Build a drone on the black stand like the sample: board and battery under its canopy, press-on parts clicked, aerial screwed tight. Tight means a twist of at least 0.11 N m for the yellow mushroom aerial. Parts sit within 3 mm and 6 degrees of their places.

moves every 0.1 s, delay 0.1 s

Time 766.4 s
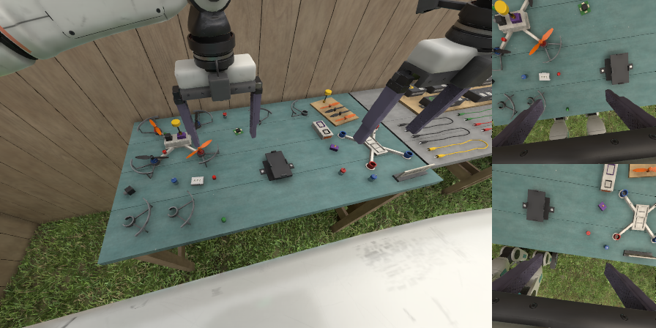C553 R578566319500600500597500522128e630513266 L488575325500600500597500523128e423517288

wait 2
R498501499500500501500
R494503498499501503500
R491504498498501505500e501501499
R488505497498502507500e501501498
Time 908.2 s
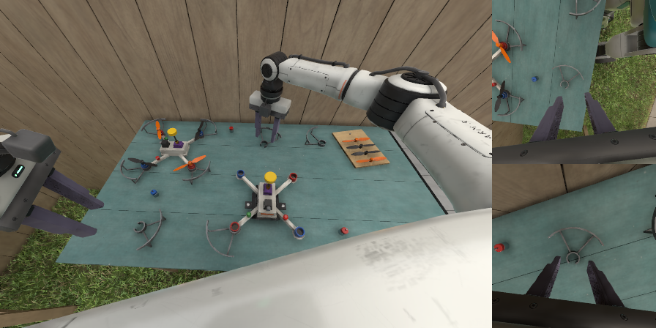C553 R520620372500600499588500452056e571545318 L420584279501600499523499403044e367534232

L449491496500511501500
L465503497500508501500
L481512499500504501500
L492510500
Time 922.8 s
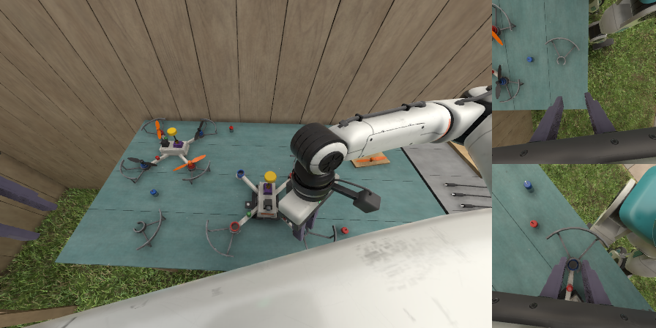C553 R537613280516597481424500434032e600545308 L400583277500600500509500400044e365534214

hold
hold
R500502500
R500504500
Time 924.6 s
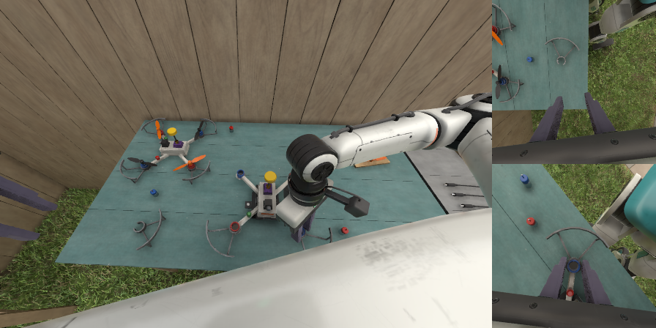C553 R537619280517597481424500435032e600548307 L400583277500600500509500400044e365534214

hold
hold
hold
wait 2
R500487500 L508507504500503500510
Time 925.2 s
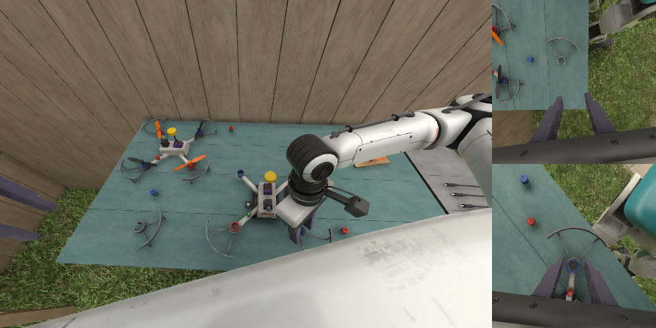C553 R537619280517597481424500435045e600548307 L400583277500600500509500400044e365534214

R502474502500502500500 L517516509500506500500
R510469512501509501500 L526526513500509500500
R519469524502516501500 L531534515500512500500
R527474536503522502500 L532542515500514500500
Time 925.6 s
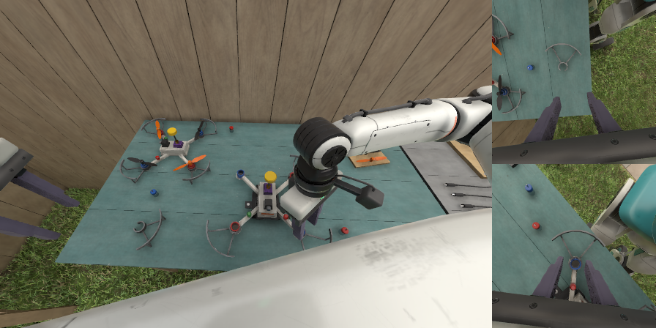C553 R539609282515597481420500439045e604543306 L407590281500600500500500400054e365535220

R533479544503527502500 L529547514501513499500
R536482547504528501500 L522546511501510499500
R537482548504527500500 L513542507501506500500
R537481548504527500500 L506533503501504500500
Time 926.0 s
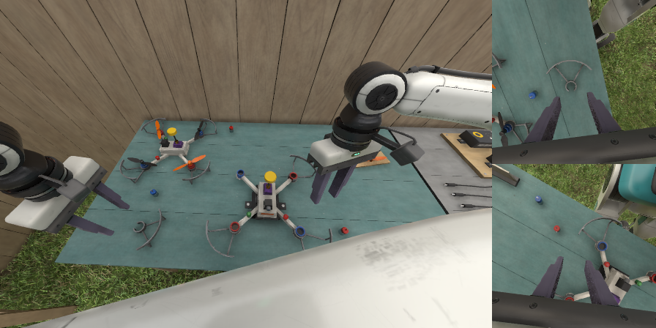C553 R553599300504598482404500473045e621537290 L419609286500600499482499402054e367542232

R537481548505527500500 L502523501500503500500
R538482549505527499500 L500511501
R538482550505527498500 Le500498501
R538482549504527498500
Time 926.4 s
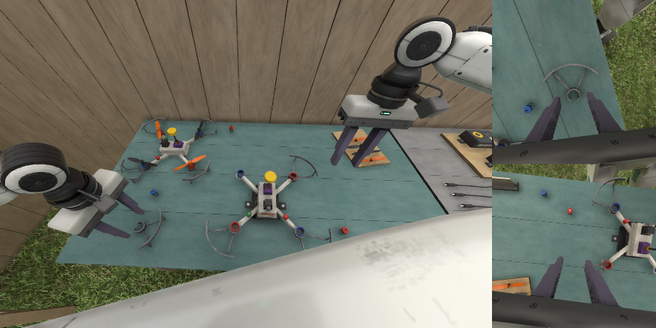C553 R569591321497599488401499515045e627535281 L421620287500600499477499403054e368546235

R538482549504527497500e496493506
R538482550504527497500 L500500499
R538483549505526496500
R533488543504526496500
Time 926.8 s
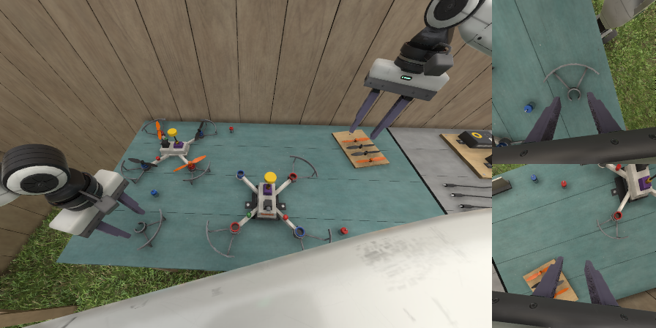C553 R586583342496600494415500553045e626534283 L421621287500600500477500403054e368546235

R527495535503524496500
R517505524503516497500
R509512514502507498500
R504510506501502498500
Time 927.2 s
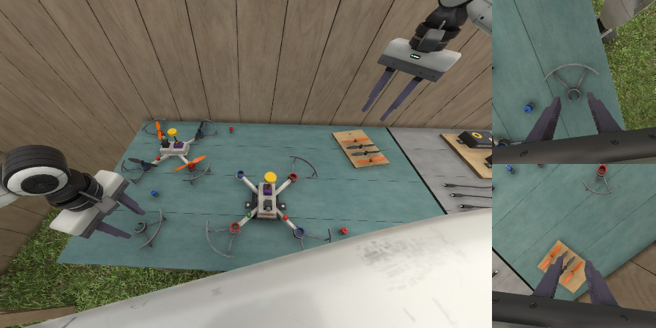C553 R599581357498600499438500578045e622533289 L421621287500600500477500403054e368546235

R500505502
hold
hold
L500506500
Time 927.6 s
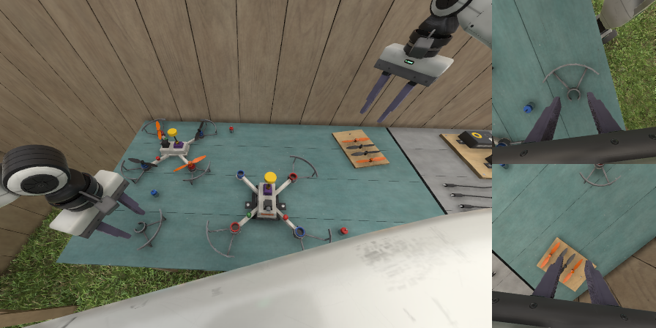C553 R599584359500600500439500579045e622534289 L421621287500600500477500403054e368545235

L499513500
L499516500
L499515501
L500513500
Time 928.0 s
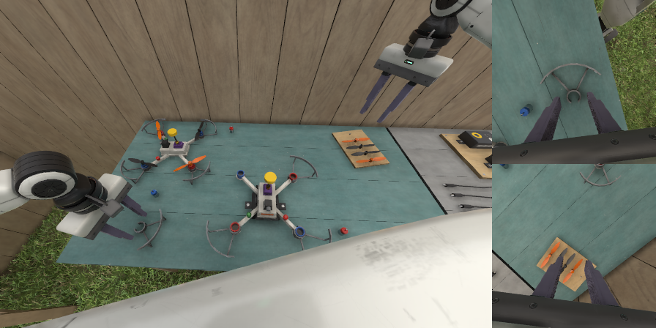C553 R599584359500600500439500579045e622534289 L420625287500600500477500403054e368547235

L500510500
L500506500
L500502500
hold
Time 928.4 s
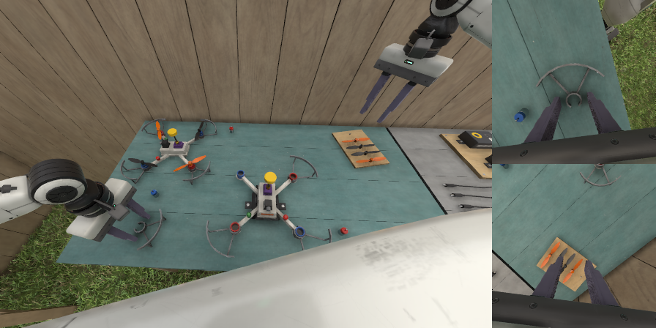C553 R599584359500600500439500579045e622534289 L421630287500600499477499403054e369549235

L500499500501500500466
hold
L500500500
hold
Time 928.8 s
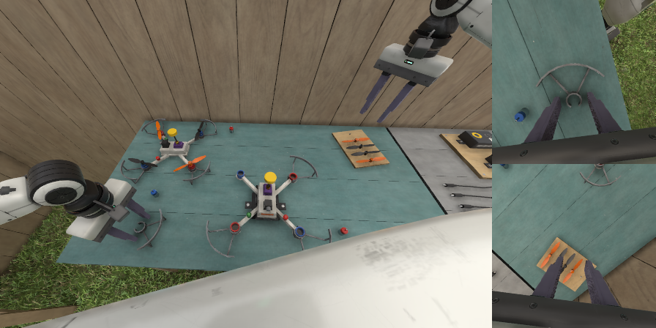C553 R599584359500600500439500579045e622534289 L421630287500600500477500403048e368549235

hold
hold
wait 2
L501487501499497500500
L505475503499492500500
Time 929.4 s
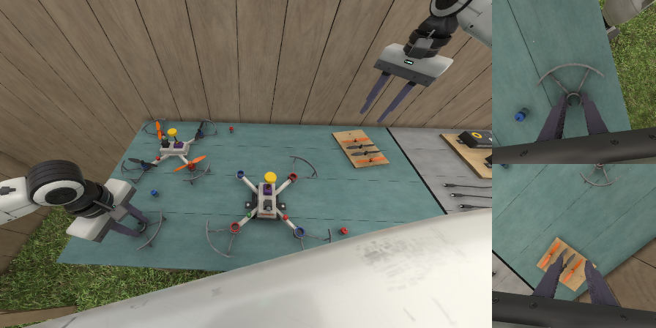C553 R599584359500600500439500579045e622534289 L421629287500600500478500402031e368549235

L516470508500486500500
L526471514500480500500
L529480516500470500500
L529489516500460500500
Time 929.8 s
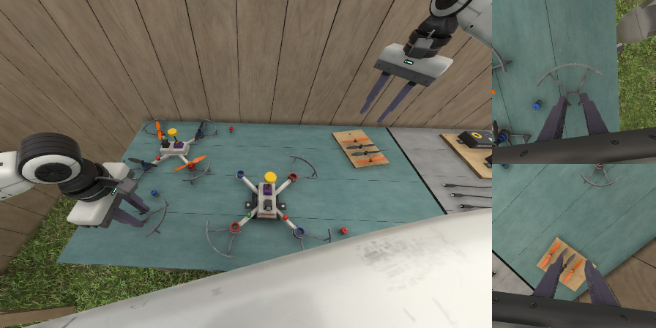C553 R599584359500600500439500579045e622534289 L429617292500600500504500400031e370547242

L537494520500456500500e521503541
Re500498499 L546495525500456500500
L550494528500456500500
L551494528501455499500
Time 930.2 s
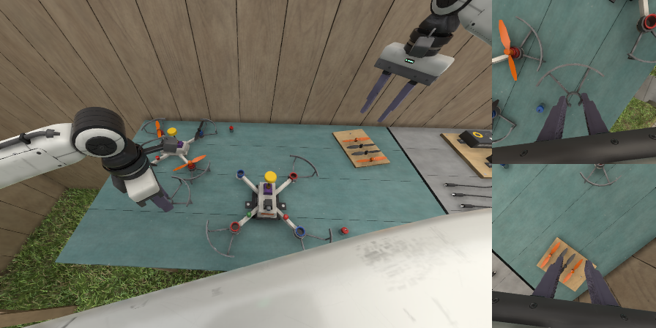C553 R599583359500600500439500579045e622533289 L446613301499600500564500423031e380548260

L551495527501455500500
L550495527501455500500
L550494528501455500500
L550494528501456499500
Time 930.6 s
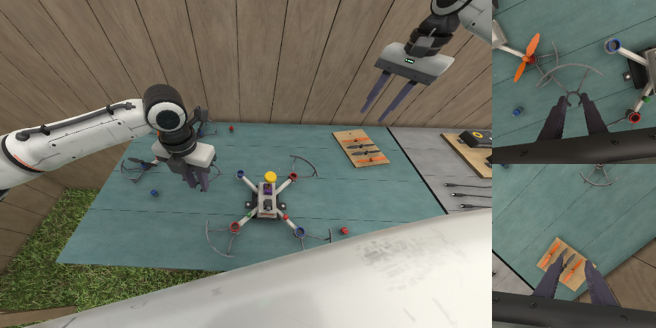C553 R599583359500600500439500579045e622532289 L468611313499600499598501480031e400550278

L548495526501456499500e548497523
L544497524501457500500
L536500520501463500500
R500499500 L527504515501471499500
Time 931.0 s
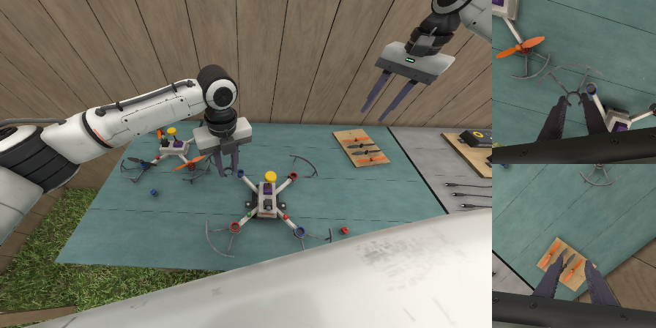C553 R599583359500600500439500579045e621532289 L489608324499600499590502543031e421549288

L516509509501482499500
L508510505501491500500
L503509503501496500500
L502506502500498500500
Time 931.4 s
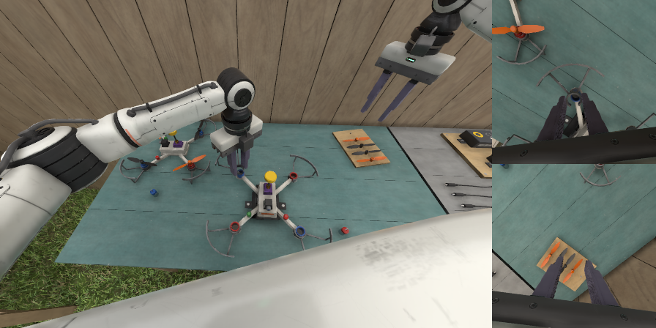C553 R599582359500600500439500579045e622532289 L495612328499600499577501564031e431551290

L501504501500499500500
L501502500500499500500
L500501500
hold
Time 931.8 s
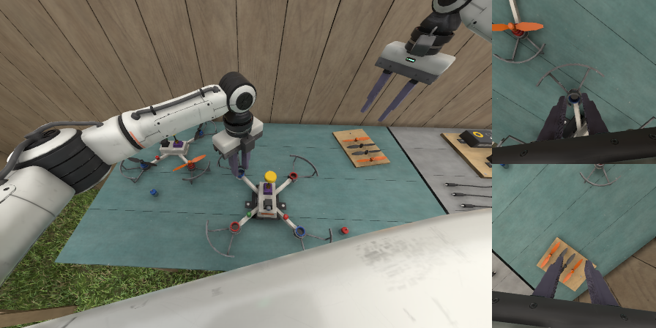C553 R599582359500600500439500579045e622532289 L496613328499600499576501565031e432552290

hold
L501501500
L501501500499500500500
hold
hold
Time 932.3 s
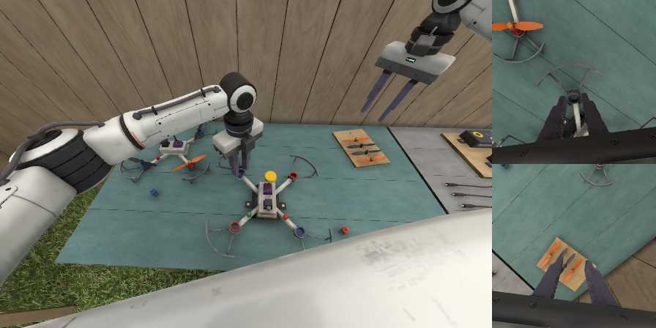C553 R599582359500600500439500579045e622532289 L496614328499600498576501565031e432552290

hold
L500500500501500499500
hold
L500500500501500499500
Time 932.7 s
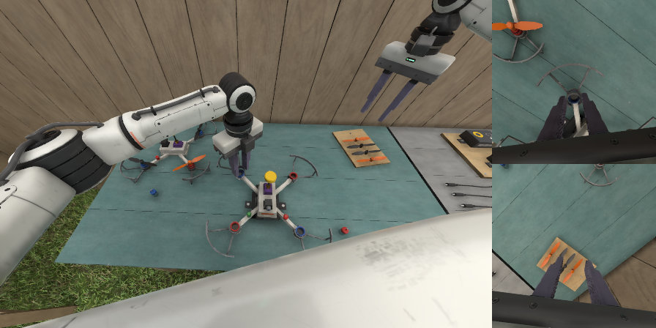C553 R599582359500600500439500579045e621532289 L496614328500600499576500565031e432552290

L500500500501500499500
hold
L500500499
hold
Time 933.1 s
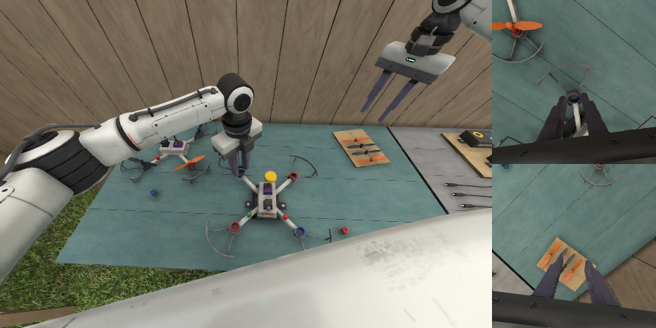C553 R599582359500600500439500579045e622532289 L496614328501600500576499565031e430553290

hold
hold
L500503500
L500505500
L500506500
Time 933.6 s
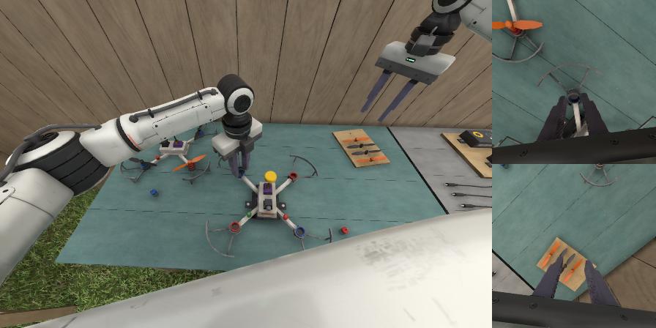C553 R599582359500600500439500579045e622532289 L496615328501600500576499565031e430553290

L500505500
L500503500
hold
hold
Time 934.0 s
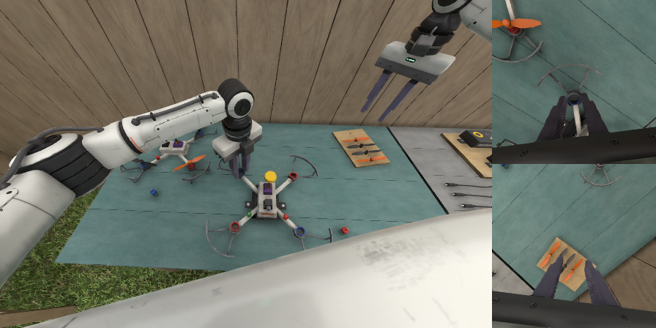C553 R599582359500600500439500579045e622532289 L496616328501600500576499565031e430554289

L500505500
L500509500
L500507500
L500502500500500500513
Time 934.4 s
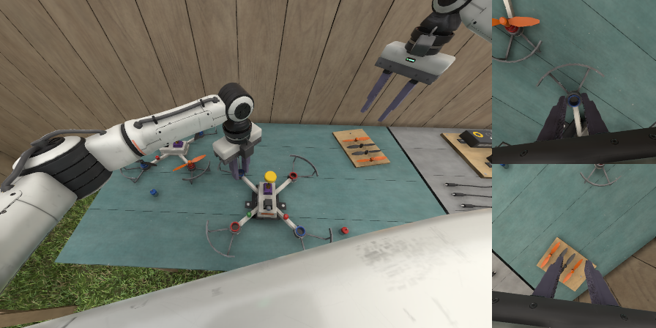C553 R599582359500600500439500579045e622532289 L496619328501600500576499565031e431555289

hold
hold
hold
hold
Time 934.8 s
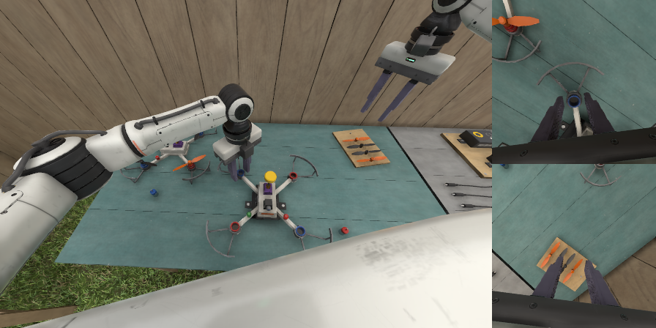C553 R599582359500600500439500579045e622532289 L496619328501600500576499565044e431555289

hold
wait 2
R507508500499505502479 L500487500
R515516499498510504500 L497475499500499500500e495486502
R524525498496514506500 L484469494500496500500e482484500
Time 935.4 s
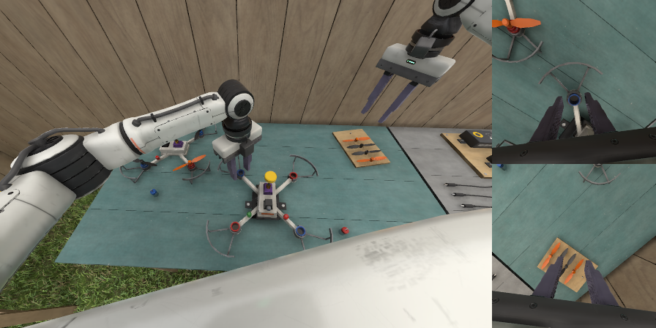C553 R602585359498600499443500582045e622533289 L496615328501600500576499565044e431554289

R529532498496518507500 L468469488500493500500e467488495
R531538499496523509500 L455474483500491500500e456492489
R529541499496525511500 L447481480499490500500
R523541499498518508500 L444484479499490500500e448488478
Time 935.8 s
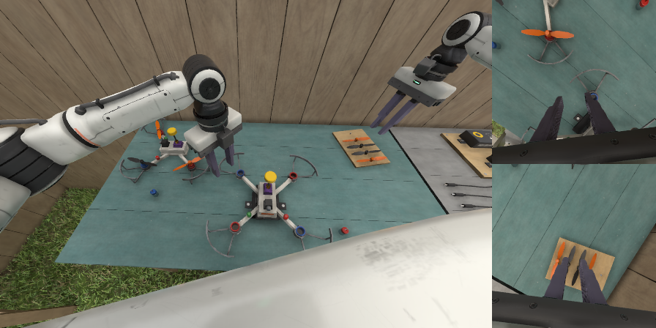C553 R614600358484599495470500595024e624536286 L481603322502600501568498573044e417549287

R515537500500510504500 L443485478499490501500e449483474
R508528500500505502500 L443484477499489501500e453487470
R503520501500503501500 L444485477499489501500e456490466
R501510501 L444484479499490500500
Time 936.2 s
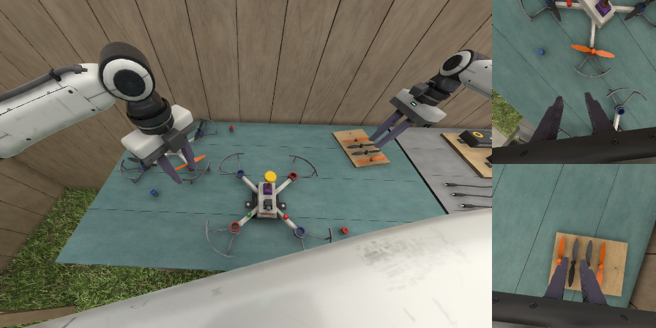C553 R620614358476597496485500599024e623541286 L456596313501600501555498583044e395544276

R500503500500501500500 L443484478499490500500
L443485478499490501500
L444485478499490501500
L444484479499490501500
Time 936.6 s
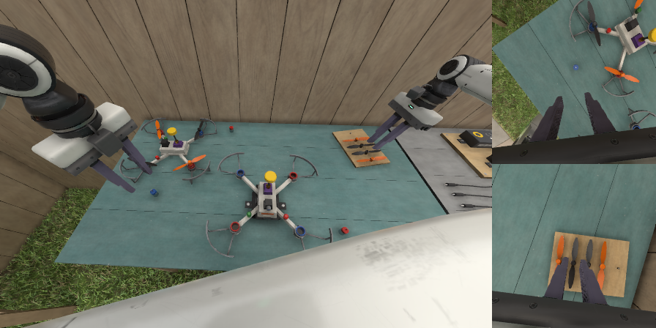C553 R620616358476597496486500599024e623542287 L431589303501600502542498591044e377541257

L444484478499490501500
L445484479499490500500
L445485479499490500500
L450490481499490501500
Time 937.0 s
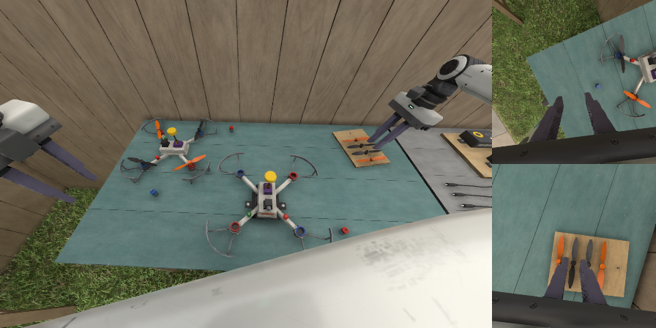C553 R620616358476597496486500599024e623542287 L407582294501600501528499596044e368538236

L457496483499491501500
L471505489499494501500
L485512495500497501500
L494510498
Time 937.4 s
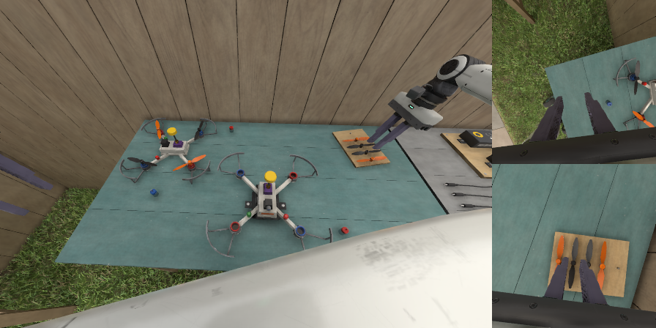C553 R620616358476597496486500599024e623542287 L391581288500600500517500599044e365536221

hold
hold
hold
hold
R500506500500499500500
